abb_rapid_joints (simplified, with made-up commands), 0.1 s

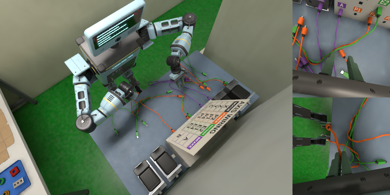R joints 108 33 -90 135 86 -81 -7, 304 -69 127, -5 16 -99, 95 32 0, 4. L joints 129 62 -115 134 58 -69 79, 464 262 143, 50 0 -87, 0 -100 1, 31. Torso joints 440. Base. Camera 805 -272 1198, -37 23 -90, 64 76 -7
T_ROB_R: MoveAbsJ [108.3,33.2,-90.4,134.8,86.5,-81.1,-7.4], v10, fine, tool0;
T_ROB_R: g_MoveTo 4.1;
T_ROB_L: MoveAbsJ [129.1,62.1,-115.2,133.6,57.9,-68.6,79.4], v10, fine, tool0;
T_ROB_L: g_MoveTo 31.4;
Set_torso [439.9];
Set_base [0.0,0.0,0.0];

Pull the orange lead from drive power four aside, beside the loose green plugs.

T_ROB_R: MoveAbsJ [111.5,34.8,-87.3,135.5,90.4,-83.6,3.1], v200, fine, tool0;
T_ROB_R: g_MoveTo 0.1;
